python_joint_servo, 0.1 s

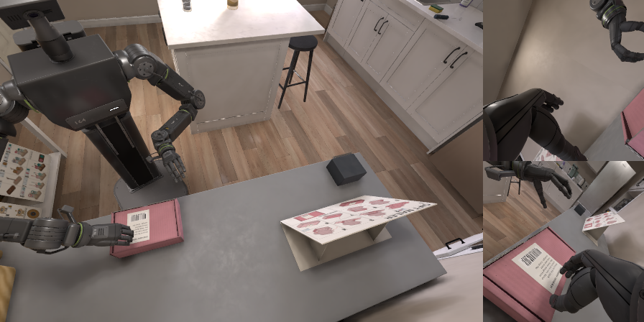R joints 58 46 -60 100 84 -66 -24, 516 -131 946, -1 -2 -100, 36 93 -2, 39, tips 13 17 104, 18 67 105, 4 69 105, -11 69 102, -23 70 92. L joints -1 39 -46 132 -67 -52 74, 453 121 972, 88 3 -47, -47 18 -86, 81, tips 13 10 103, 18 -89 104, 4 -89 105, -10 -90 102, -23 -87 86. Torso joints 742. Base. Camera 867 42 1689, -40 37 -84, 60 80 7
right.servo_j([1.014, 0.805, -1.054, 1.746, 1.460, -1.147, -0.417])
right.gripper.move(0.039)
right.move_thumb(0.013, 0.017, 0.104)
right.move_index(0.018, 0.067, 0.105)
right.move_middle(0.004, 0.069, 0.105)
right.move_ring(-0.011, 0.069, 0.102)
right.move_little(-0.023, 0.070, 0.092)
left.servo_j([-0.015, 0.680, -0.801, 2.299, -1.175, -0.909, 1.288])
left.gripper.move(0.081)
left.move_thumb(0.013, 0.010, 0.103)
left.move_index(0.018, -0.089, 0.104)
left.move_middle(0.004, -0.089, 0.105)
left.move_ring(-0.010, -0.090, 0.102)
left.move_little(-0.023, -0.087, 0.086)
torso.move(0.742)
base.move(0.000, 0.000, 0.000)

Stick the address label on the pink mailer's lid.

right.servo_j([1.011, 0.702, -1.076, 1.654, 1.410, -1.111, -0.422])
right.gripper.move(0.043)
right.move_thumb(0.013, 0.011, 0.105)
right.move_index(0.018, 0.068, 0.105)
right.move_middle(0.004, 0.068, 0.106)
left.servo_j([-0.016, 0.681, -0.801, 2.299, -1.176, -0.908, 1.289])
left.move_index(0.018, -0.089, 0.105)
left.move_little(-0.023, -0.088, 0.086)
